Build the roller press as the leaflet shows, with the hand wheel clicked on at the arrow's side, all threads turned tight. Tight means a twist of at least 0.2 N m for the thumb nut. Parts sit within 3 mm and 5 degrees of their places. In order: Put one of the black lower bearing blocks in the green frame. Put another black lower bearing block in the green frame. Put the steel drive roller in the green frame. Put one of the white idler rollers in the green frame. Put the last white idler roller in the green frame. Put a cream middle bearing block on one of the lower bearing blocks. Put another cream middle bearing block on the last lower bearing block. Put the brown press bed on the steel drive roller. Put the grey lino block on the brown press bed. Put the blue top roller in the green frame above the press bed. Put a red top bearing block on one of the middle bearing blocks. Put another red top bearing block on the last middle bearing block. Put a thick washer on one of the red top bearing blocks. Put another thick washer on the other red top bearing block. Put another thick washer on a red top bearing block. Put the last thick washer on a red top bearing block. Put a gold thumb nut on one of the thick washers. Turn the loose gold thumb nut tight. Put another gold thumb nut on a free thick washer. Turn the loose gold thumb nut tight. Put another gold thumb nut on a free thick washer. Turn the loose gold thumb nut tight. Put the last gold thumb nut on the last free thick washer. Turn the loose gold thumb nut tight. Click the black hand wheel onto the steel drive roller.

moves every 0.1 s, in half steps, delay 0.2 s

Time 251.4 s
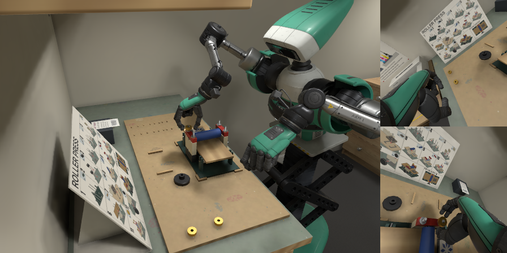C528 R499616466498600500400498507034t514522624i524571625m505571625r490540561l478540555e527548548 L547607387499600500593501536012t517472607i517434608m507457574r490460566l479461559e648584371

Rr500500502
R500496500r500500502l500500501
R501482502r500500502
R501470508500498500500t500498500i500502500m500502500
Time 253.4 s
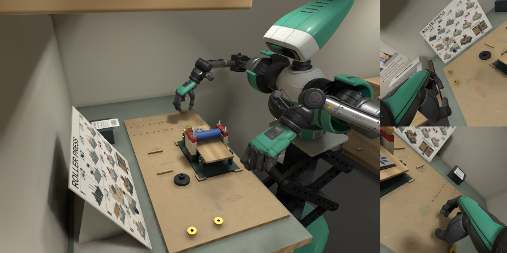C528 R495633544501600500410501457038t515521625i523573626m506573625r490540566l478539559e571595616 L547607387499600500593501536012t517472607i517434608m507457574r490460566l479461559e648584371

R496526593502482499500e549532497
R497520564502488499500e527518497
R499510533
hold
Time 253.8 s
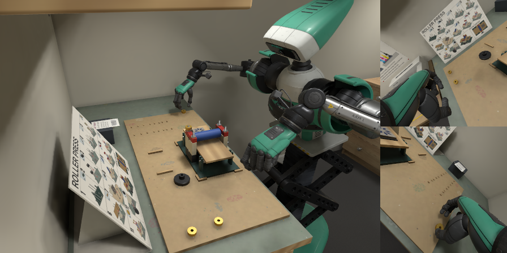C528 R495639563501600500416501445038t515521625i523573626m506573625r490540566l478539559e586604616 L547607387499600500593501536012t517472607i517434608m507457574r490460566l479461559e648584371

hold
hold
R497512499501498502500
R497526499
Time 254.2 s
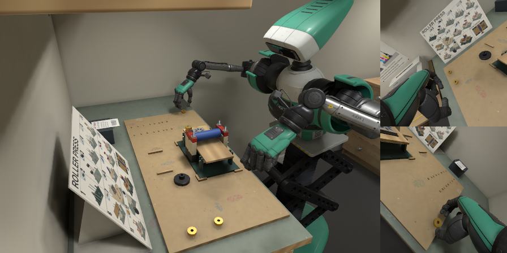C528 R495640568502600500417502444038t515521625i523573626m506573625r490540566l478539559e588605616 L547607387499600500593501536012t517472607i517434608m507457574r490460566l479461559e648584371

R497530499501498502500
R498526501t500504500i500496500m500497500
R500518500t500510500i500491500m500492500
R500512500t500512500i500487500m500488500
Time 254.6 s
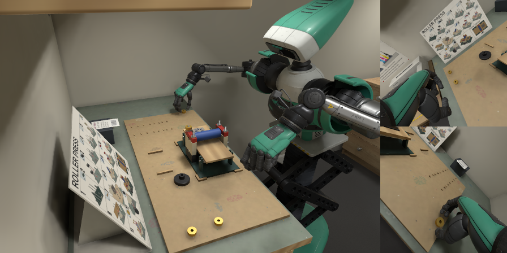C528 R494645567501600501418501442038t515521625i523573626m506573625r490540566l478539559e588605616 L547607387499600500593501536012t517472607i517434608m507457574r490460566l479461559e648584371

R500504500t500505499i500498499m500498499
Rt501508498i500497499m500497499r500501498l501501498
Rt501512496i499497498m500496498r500500497
Rt501510497l501501497
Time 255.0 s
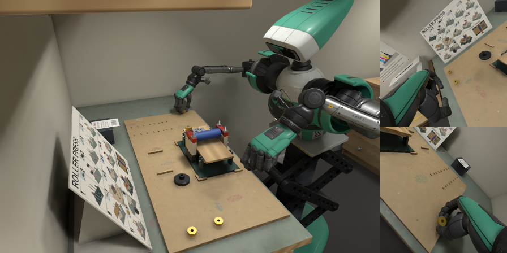C528 R494647567500600501418501442021t515529625i523565625m506566625r490540566l478539559e589604616 L547607387499600500593501536012t517472607i517434608m507457574r490460566l479461559e648584371

Ri499494499m499494498r500500497
Rr500500497l501500498
Rt500508498l500500498
Rm500495498r500500497l500500498
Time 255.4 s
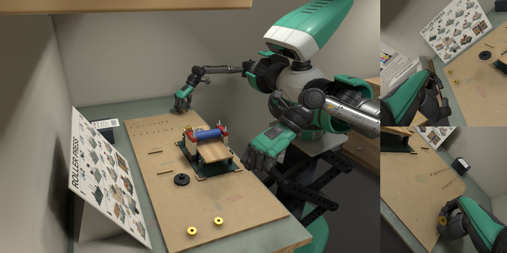C528 R494647567500600501418501442018t515532624i523564625m506565625r490540562l479540556e589604616 L547607387499600500593501536012t517472607i517434608m507457574r490460566l479461559e648584371

R500496500
R500486500i500496499r500501497l500501498
R503472492500496500500
R516456461500480500500e485500500
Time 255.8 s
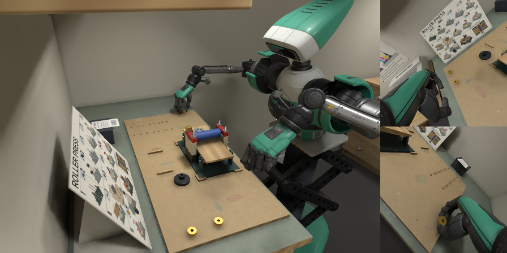C528 R494647567501600501418501442018t515531624i523563625m506565625r490540559l479540554e589604616 L547607387499600500593501536012t517472607i517434608m507457574r490460566l479461559e648584371

R531446424500464500500r500501498l500501498e472494501
R539446398502452499500e458484503
R545450387502444499500e442472501
R548452382499440498500t500510498i499495499r500502499e433462500
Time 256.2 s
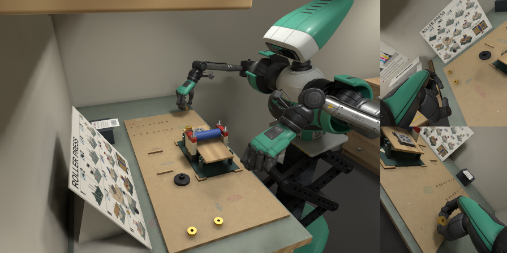C528 R498637557500600501429500429018t515531624i524563625m506565625r490541557l478541552e586604617 L547607387499600500593501536012t517472607i517434608m507457574r490460566l479461559e648584371

R548454382499440498500e421452494
R546452383499442498500
R548452382499442498500
R547452380497442499500
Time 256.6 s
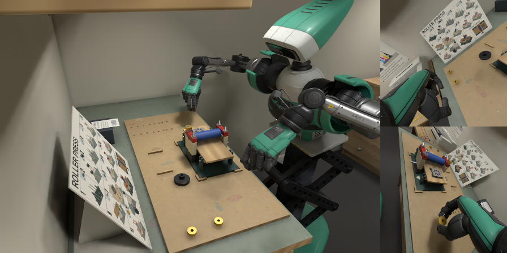C528 R508628533500600502464502407018t514531624i523563625m506565625r490543556l478542551e572596616 L547607387499600500593501536012t517472607i517434608m507457574r490460566l479461559e648584371

R547454380497442499500
R547454380497442499500e406404431
R547452380499442498500
R546452383499442498500
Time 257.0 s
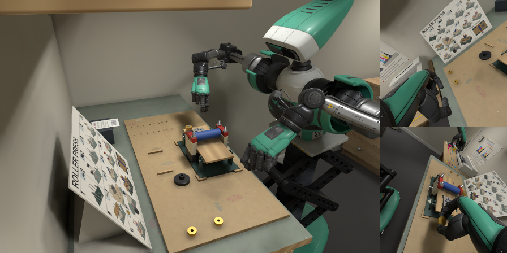C528 R516619512499600502500502400018t514531624i523563626m506565625r490543556l478542551e552580608 L547607387499600500593501536012t517472607i517434608m507457574r490460566l479461559e648584371

R548452382499442498500e421432386
R547452380497442499500e432440377
R546458383497444499500e440458369
R539494403497452497500e453484390
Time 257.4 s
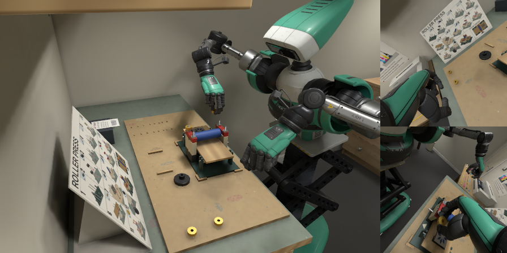C528 R527608485499600502545502411018t514531624i523563626m506565625r490543556l478542551e535562588 L547607387500600500593500536012t517472607i517434608m507457574r490460566l479461559e648584371

R528530427497464497500e466502415
R514542461497482499500e479512450
R505530487498494501500
R500514500
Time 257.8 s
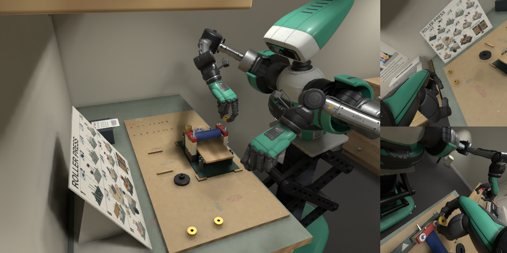C528 R534608466500600501571501429018t514531624i523563626m506565625r490543556l478542551e525557565 L547608387500600500593500536012t517472607i517434608m507457574r490460566l479461559e648584371

R501506502
hold
R500500500
hold
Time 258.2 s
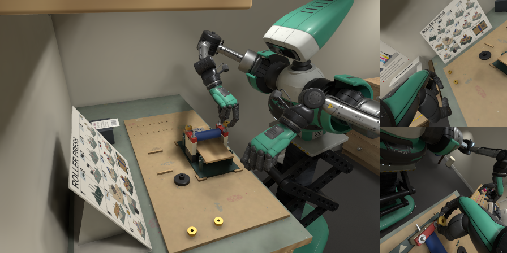C528 R534611466499600501571501430018t514531624i523563626m506565625r490543556l478542551e524558563 L547607387499600500593501536012t517472607i517434608m507457574r490460566l479461559e648584371

R497500503
R495504504
R494508502499502498500
R498510501
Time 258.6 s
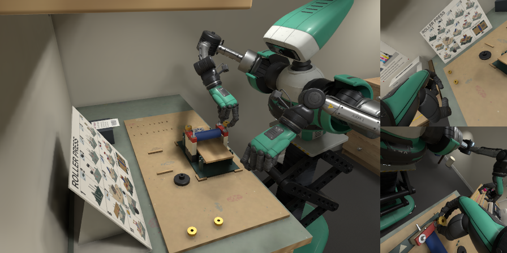C528 R534612466499600501571501430018t514531624i523563626m506565625r490543556l478542551e524558563 L547607387499600500593501536012t517472607i517434608m507457574r490460566l479461559e648584371

R500508500t502510497i499495498m500496499
R500510500
R500510500
R500510500
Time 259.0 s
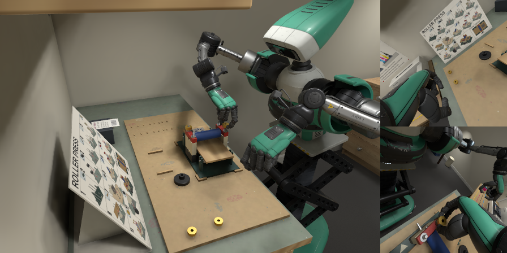C528 R534613466500600500570500429018t515531624i523563625m506565625r490543556l478542551e523560563 L547607387499600500593501536012t517472607i517434608m507457574r490460566l479461559e648584371

R500510500
R500510500
R500510500
R500498500t499509497i499494498
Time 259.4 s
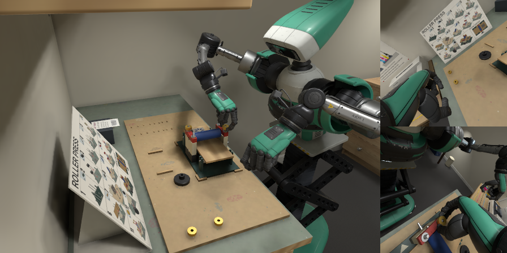C528 R534616466500600500570500429018t516531624i523563625m506565625r490543556l478542551e523561563 L547607387499600500593501536012t517472607i517434608m507457574r490460566l479461559e648584371

R500498500
hold
hold
hold
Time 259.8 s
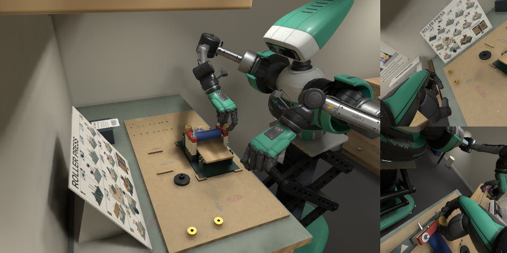C528 R534616466500600500570500429018t515531624i523563625m506565625r490543556l478542551e523561563 L547607387499600500593501536012t517472607i517434608m507457574r490460566l479461559e648584371

hold
R499500498501544502500
R500498500501588502500t501518495i499491497m500492498r500499501e538450549
R500498500498604501500t502528489i498486495m500487495l501500501
R499498498498598501500t503529488i498484494m499486494l501500500e562408519
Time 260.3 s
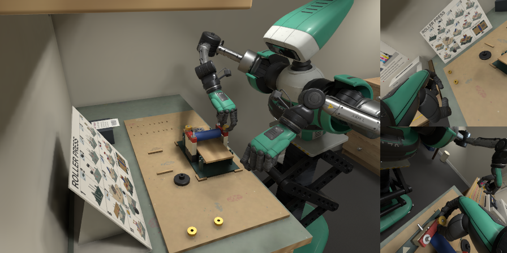C528 R534616466500600501555501416018t515531624i523563625m506565625r490543556l478542551e524560565 L547608387499600500593500536012t517472607i517434608m507457574r490460566l479461559e648584371

R499500498500588500500t503527489r499501500
R499500498500578500500t502524491i498487495m499487495e582388467
R499500498500572500500t502522492i498488496m500489496
R498500501500570500500t501519494i498491497m500491497e574418449
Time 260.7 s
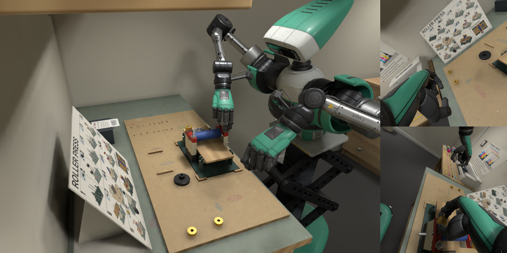C528 R534616466500600500491500400016t515532624i524562625m506564625r490543556l479542551e536542570 L547607387499600500593501536012t517472607i517434608m507457574r490460566l479461559e648584371

R498500501502572499500t501517495i499492498m500493498r500500499e539458459
R497500499500574500500t501514496i499492498m500494498e512482462
R497500499501582502500t501512497i499493498m500495498e495494457
R497500499501596502500t501510497i499495498m500496498e475508441
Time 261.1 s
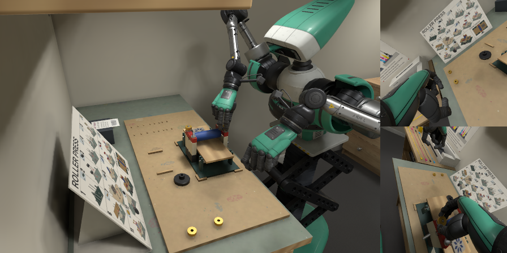C528 R534615466500600500450500413017t514532624i524562625m506565625r490543556l478542551e550526561 L547607387499600500593501536012t517472607i517434608m507457574r490460566l479461559e648584371

R497500499500590500500t500506498i499497499m500497499e463518438
R499500498500552500500t500501500i500499500m500499500e467520464
Rt500500499i500501500m500501500e476516490
Rt501500500i500502500m500502500e480516504
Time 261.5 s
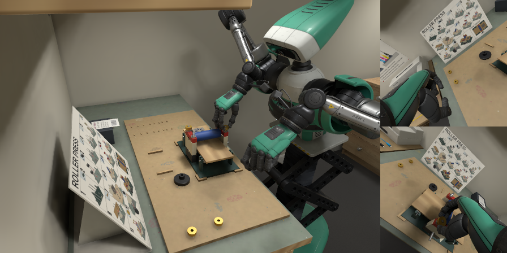C528 R534615465499600500407499463019t514530624i524562625m507565625r490543556l478542551e546527551 L547607387499600500593501536012t517472607i517434608m507457574r490460566l479461559e648584371

R501500502500482500500t501499500i500503500m500503500e465532526
R502500499499442498500t500498500i500503500m500503500e437574570
R501500502499410498500t500495500i500505500m500504500r500498502l500499502
R498500505499398498500t500496500m500502500r500499504l500499503
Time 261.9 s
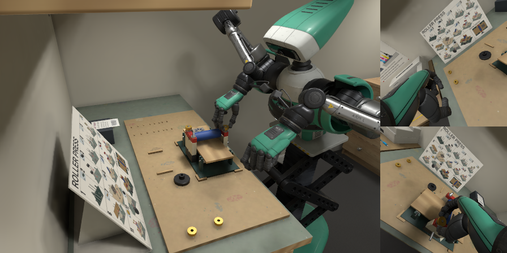C528 R534615465499600500408499461022t514528624i524564625m507566625r490543556l478542551e540531551 L547607387499600500593501536012t517472607i517434608m507457574r490460566l479461559e648584371

R500498504498398501500t501498500r500497505l501497504
R503498501498402501500r500499506l501498505
R502498499497406499500r500500504l500500503
R499498498497406499500r500500504l500500503e465594519
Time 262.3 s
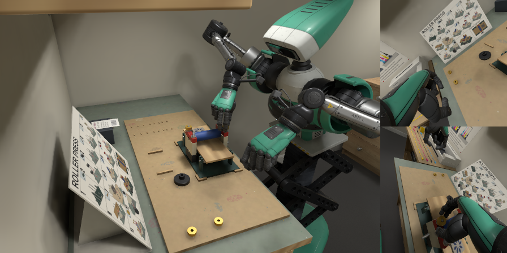C528 R534616466500600501452501413030t514524624i524568625m507570625r490541559l478540554e531548569 L547607387499600500593501536012t517472607i517434608m507457574r490460566l479461559e648584371

R497498499497404499500i500501501e455614495 Le500500500
R496500502499400498500r500500502
R498500501499396498500r500500502l501500502
R502500499499392498500r500500501
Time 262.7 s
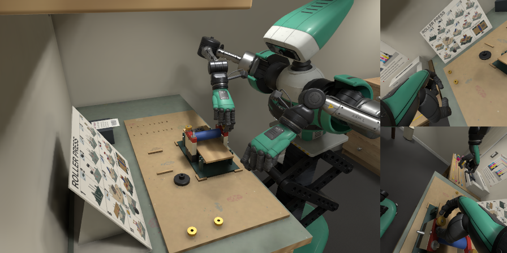C528 R534616466499600501517501401030t515524624i524569625m507570625r490540564l478539558e524566573 L547607387499600500593501536012t517472607i517434608m507457574r490460566l479461559e648584371

R502498499499392498500e473530416
R499498498501392497500
R499498498502392499500e485510398
R501500497500392500500e494496398
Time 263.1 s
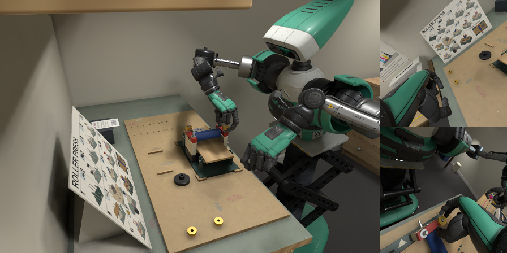C528 R533616467499600500585500447030t515524624i524570626m507570625r490540566l479539560e518577561 L547607387499600500593501536012t517472607i517434608m507457574r490460566l479461559e648584371

R503498497500392500500e502486402
R503498497502418499500
R502498499503460501500
hold
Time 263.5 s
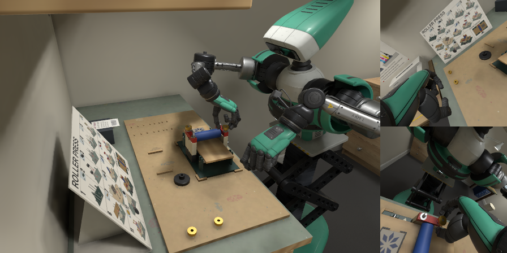C528 R533616466500600499598500520030t515524624i524570626m507570625r490540566l479539560e517577541 L547607387499600500593501536012t517472607i517434608m507457574r490460566l479461559e648584371

hold
R503500503500500500500
R515502511
R528504521
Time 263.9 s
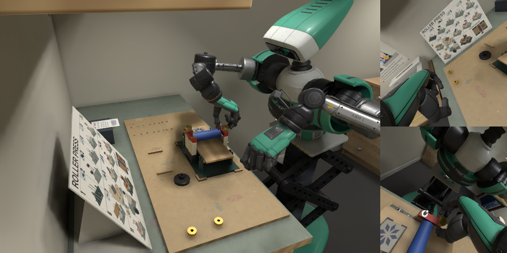C528 R533616466500600500596500529030t515524624i524570626m507570625r490540566l479539560e517577536 L547607387499600500593501536012t517472607i517434608m507457574r490460566l479461559e648584371

R529502522
R526500519502500499500
R524500511t500509499e501494506
R526500500t499511499
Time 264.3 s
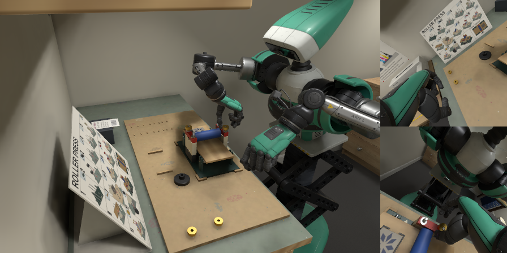C528 R537616470499600500596501529038t515517625i524570626m507570625r490540566l479539560e517577540 L547608387500600500593500536012t517472607i517434608m507457574r490460566l479461559e648584371

R524500490t497512499
R521500482t494512498
R513500475
R503500472t490504499
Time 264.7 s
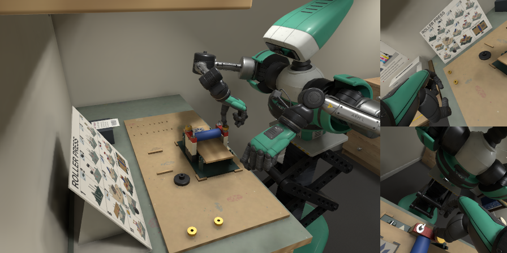C528 R541616471500600501596500528031t522524625i524570626m507570625r490540566l479539560e517577541 L547607388500600500593500536012t517472607i517434608m507457574r490460566l479461559e648584371

R492500475t492498500
R483502481t493494501
R478502490t496491501
R476502499t498489502
